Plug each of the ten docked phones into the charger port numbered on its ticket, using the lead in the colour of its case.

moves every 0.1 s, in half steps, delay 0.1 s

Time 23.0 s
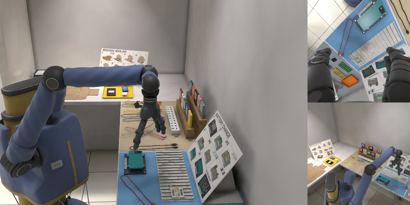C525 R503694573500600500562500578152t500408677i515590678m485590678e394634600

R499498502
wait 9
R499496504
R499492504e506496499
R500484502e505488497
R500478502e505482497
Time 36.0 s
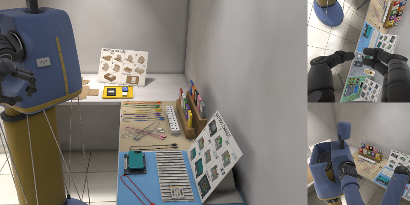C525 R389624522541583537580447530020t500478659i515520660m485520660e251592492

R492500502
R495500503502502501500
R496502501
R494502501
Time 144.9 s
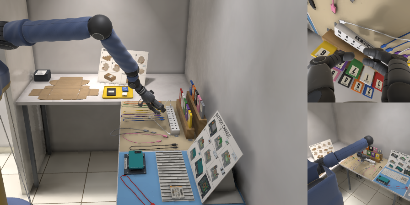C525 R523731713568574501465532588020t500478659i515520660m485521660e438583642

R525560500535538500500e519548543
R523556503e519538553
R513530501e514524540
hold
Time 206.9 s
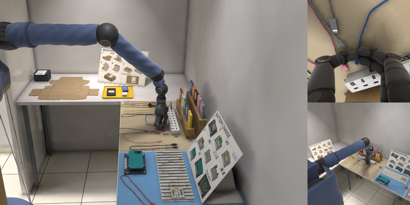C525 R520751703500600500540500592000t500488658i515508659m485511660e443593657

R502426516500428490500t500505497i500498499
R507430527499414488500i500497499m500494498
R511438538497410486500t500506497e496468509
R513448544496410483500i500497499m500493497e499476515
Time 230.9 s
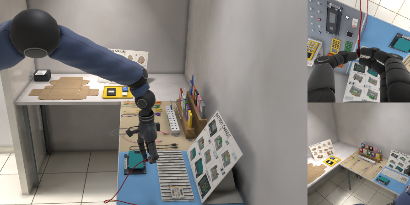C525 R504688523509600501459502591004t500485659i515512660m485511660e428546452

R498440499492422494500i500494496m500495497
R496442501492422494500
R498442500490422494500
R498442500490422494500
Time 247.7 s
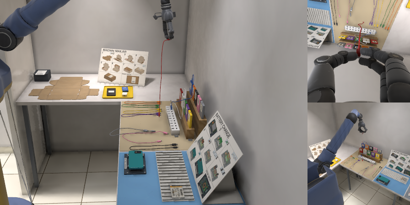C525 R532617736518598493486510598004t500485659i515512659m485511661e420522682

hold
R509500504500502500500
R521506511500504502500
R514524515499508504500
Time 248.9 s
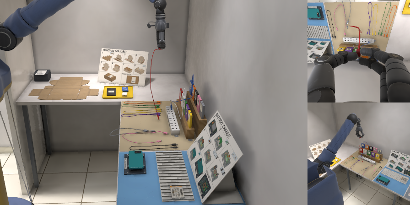C525 R517635740506599490497510599004t500485659i515513659m485511661e422525682

R440552498500500508500
R439550496500500508500
R440550498500500508500
R442552498500500508500
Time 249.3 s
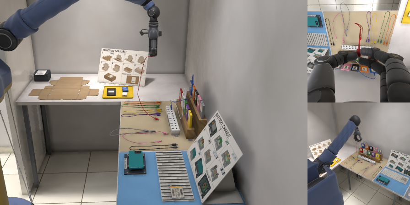C525 R505647740501599489496511599004t500485659i515513659m485511661e424529674

R444556497500500508500
R444556497499500506500
R443554495501502506500
R441554494
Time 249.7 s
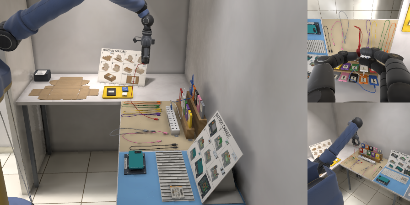C525 R493660740496599489496511599004t500485659i515513659m485511661e427534669

R443552493501502504500e514526490
R442552491499502504500
R442552489
R443552485
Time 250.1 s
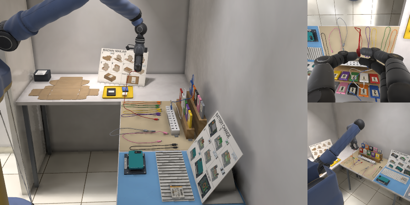C525 R482671739494599489497511599004t500485659i515513659m485511661e429538664

R444552481501500504500
R446554474
R452556471
R465558465500502502500
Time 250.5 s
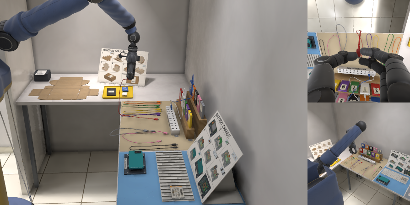C525 R469685734491599489497511599004t500485659i515513659m485511661e430542660

R476560459502504501500
R489562455504504499500i500494498m500495497
R502562456505504497500
R515562459505504497500
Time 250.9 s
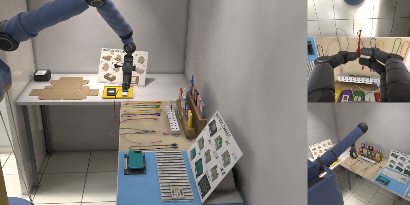C525 R464699726491599490499510599004t500486659i515513659m485511661e431546655

R524562463505502495500
R532562470505500495500
R538560478505500495500
R541558484504500493500
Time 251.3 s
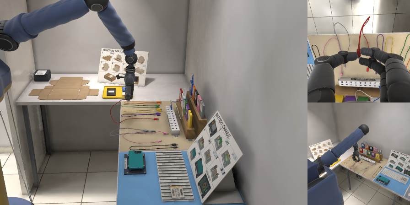C525 R469714719493600494501506600004t500486659i515513660m485511661e433551654

R545558489504500493500
R548556493505500495500
R552554494505498495500
R552554495505496495500
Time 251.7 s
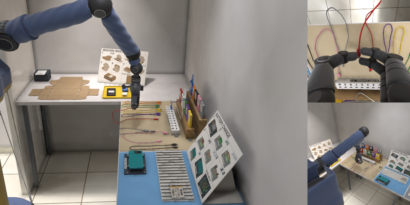C525 R480727717496600497501503600004t500486659i515513660m485511661e437559657

R553552497505496495500
R555550499503496495500
R554550501503498495500t500507496i500493496
R550548504
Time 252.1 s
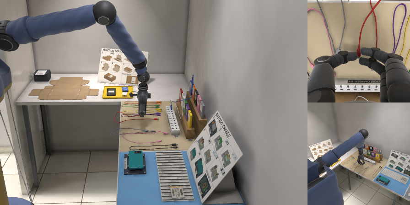C525 R492740716498600499498501600004t500486659i515513660m485511661e441569663

R546542501
R537534501
R527524502
R513510501
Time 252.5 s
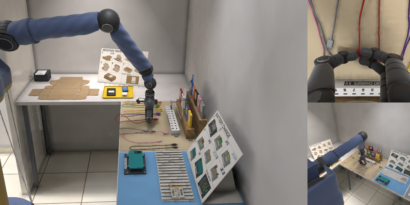C525 R503750717499600500498500600004t500486659i515513660m485511661e444579668

R502500500
R499494496500500498500
hold
hold
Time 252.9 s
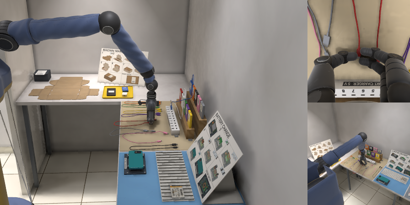C525 R505752717500600500498500600004t500486659i515513660m485511661e445581670

R500500500
R506506499
R512512497500498498500
R508512498
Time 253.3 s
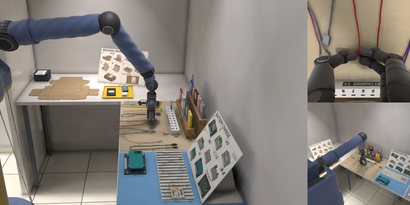C525 R505752717500600500498500600004t500486659i515513660m485511661e445582670

R500510500
R498508499
hold
R498502499
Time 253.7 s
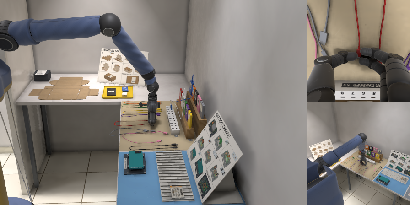C525 R507755717501600500497500600004t500486659i515513660m485511661e446584671

R498500499t500506497i500492496m500494496
hold
hold
R498496499
hold
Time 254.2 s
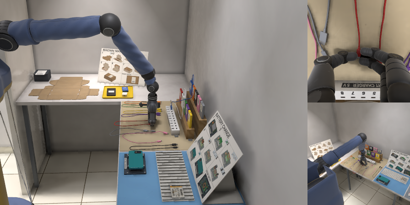C525 R507755717501600500497500600004t500486659i515513660m485511661e446584672

hold
hold
Rt500505497i500494496m500495497
Rt500502499i500498499m500498499
Rt500499500i500501500m500501500
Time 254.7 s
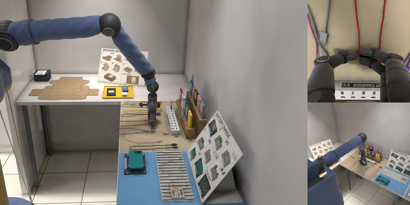C525 R507755717501600500497500600004t500485659i515513660m485511660e446584671

Rt500498500i500502500m500502500
Rt500496500i500504500m500504500
Rt500495500i500505500m500505500
Rt500494500i500506500m500508500
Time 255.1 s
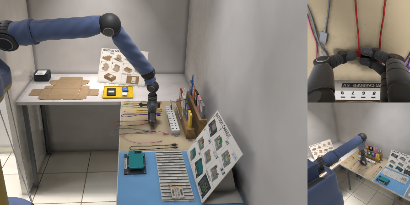C525 R507755717501600500497500600008t500483659i515514660m485513660e446584671

Rt500496500
hold
hold
hold
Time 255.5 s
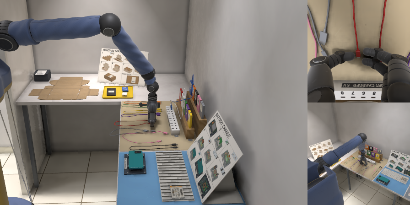C525 R507755717501600500497500600020t500478659i515520660m485520660e446584671

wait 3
R498496499
R498488499
R498478499
R495468505
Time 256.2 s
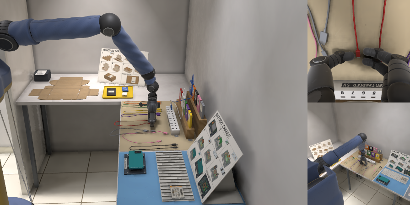C525 R507754717501600500497500600020t500478659i515520660m485520660e445583671

R493462514500498502500
R488474536500496502500
R483492558500492502500
R481506566500492502500
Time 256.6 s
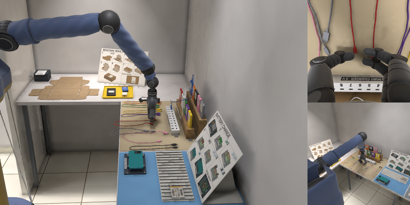C525 R506748721500600500495500600020t500478659i515520660m485520660e445580670

R486510559500496500500
R488506536500498500500
R495498512
hold
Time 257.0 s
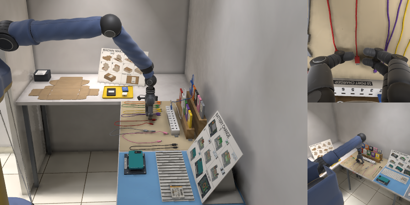C525 R503750733499600500491500600020t500478659i515520660m485520660e446586674

R497496497
R499498496500498500500t500503500i500497501m500497500
R506508492502488500500t500504499i500499500m500498499
R514518488506478499500t500503500i500498500m500498500
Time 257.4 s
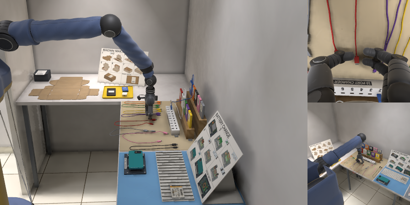C525 R502750733499600500491500600019t500478659i515520660m485520660e446586674

R512520491506482499500t500502499i500499499m500498499
R503516495t500500501i500499500m500499500
R497514497t500501499i500498499m500498499
R498510499t500499500i500499500m500500501
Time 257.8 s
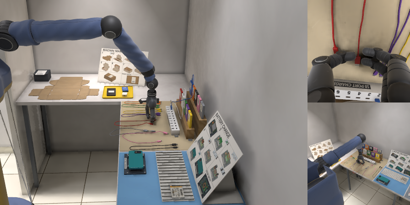C525 R505755732499600503480497598014t500481658i515518660m485518660e446588676

R498506499
R498502499i500500501
Rt500499502
hold
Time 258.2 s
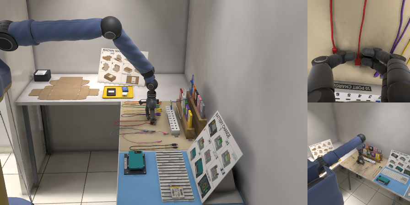C525 R505756732500600503480497598013t500482657i515517660m485517660e447589676

Ri500501501
Rt500498503
R498502499t500501502i500497500m500497500
R498500499t500504501i500495500m500495500
hold
R498498500t500498501i500495500m500501500
Ri500495500m500501500
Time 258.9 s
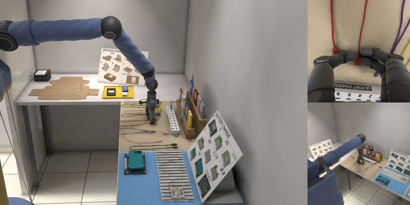C525 R505756732500600503480497598007t500485658i515513660m485515660e446589676

Ri500495500
Rt500500501i500501500m500499500
Rt500503499i500500499m500497499
Rt500505498i500499498m500495498
